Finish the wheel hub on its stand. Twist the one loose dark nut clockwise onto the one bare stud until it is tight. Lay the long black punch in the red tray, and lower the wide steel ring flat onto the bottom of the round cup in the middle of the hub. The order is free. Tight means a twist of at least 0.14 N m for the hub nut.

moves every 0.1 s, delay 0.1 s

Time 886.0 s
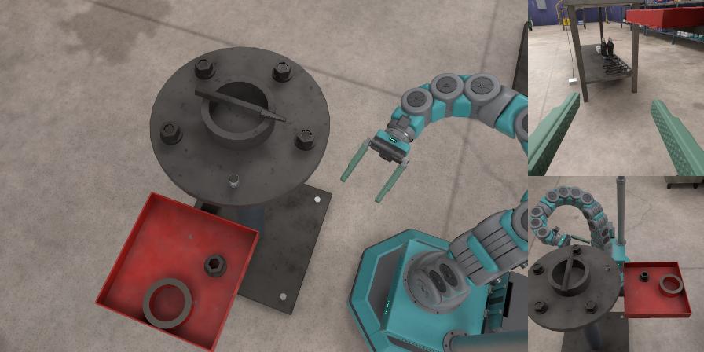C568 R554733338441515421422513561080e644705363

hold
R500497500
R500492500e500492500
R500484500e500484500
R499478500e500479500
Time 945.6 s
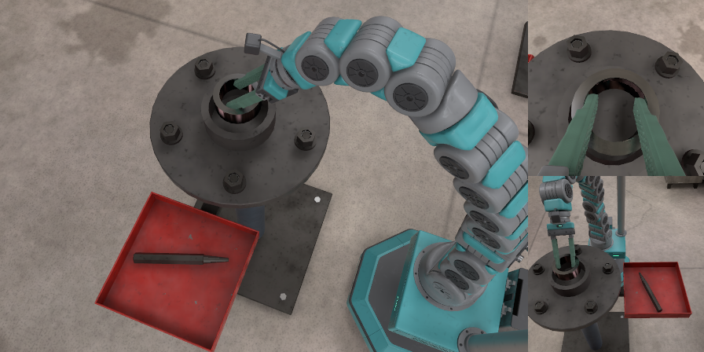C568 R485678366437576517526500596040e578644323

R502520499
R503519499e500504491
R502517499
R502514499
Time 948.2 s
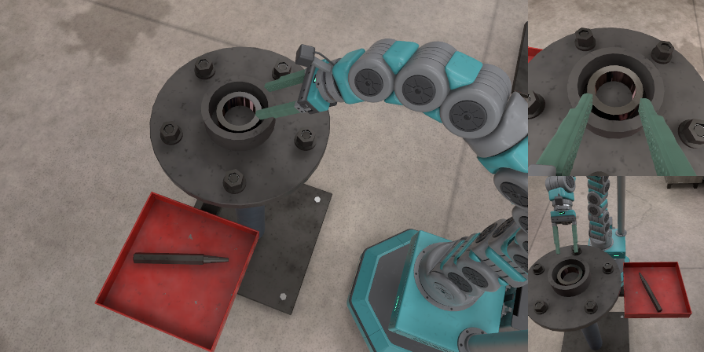C568 R502675361425563520526500596061e603641308

R521490495502500506500
R512495498
hold
hold
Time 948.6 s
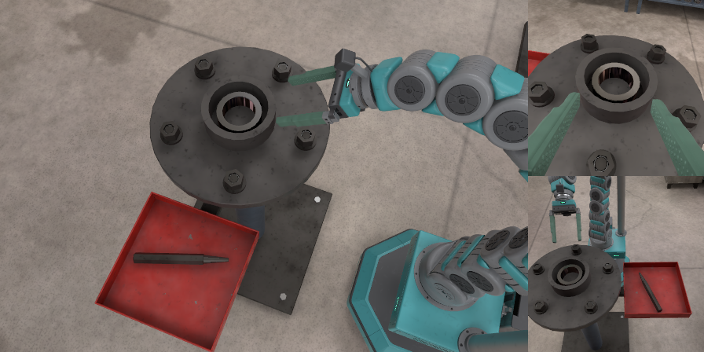C568 R509672359421557521526501597080e611641306

hold
hold
hold
R500500502
hold
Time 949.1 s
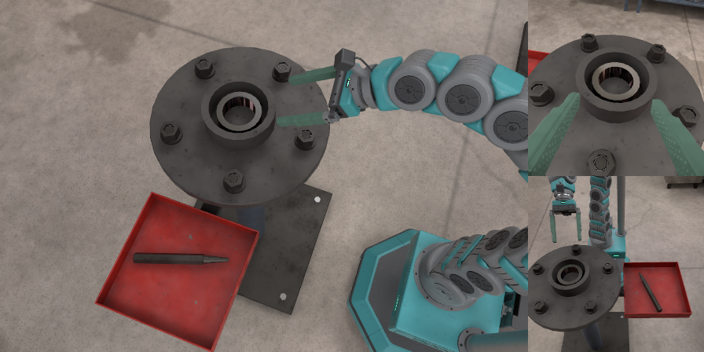C568 R509672359421558521526500596080e611641305

hold
hold
hold
hold
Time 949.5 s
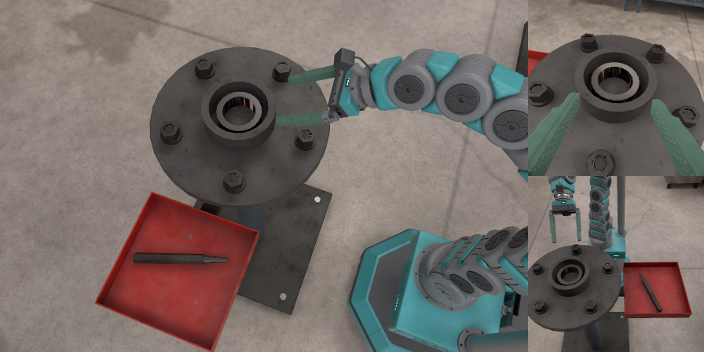C568 R509672359421558521526500596080e610641306

hold
hold
hold
hold
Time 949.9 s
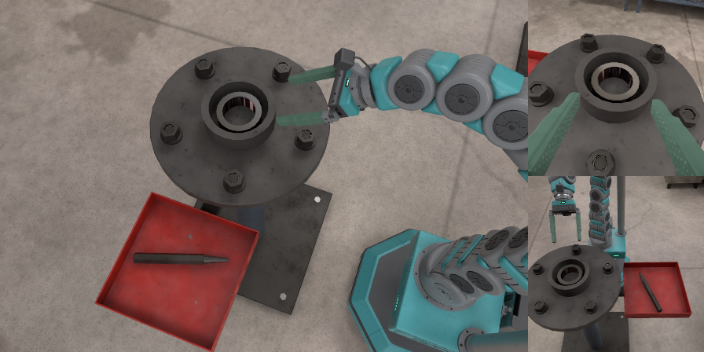C568 R509672359421558521526500596080e610641306

done
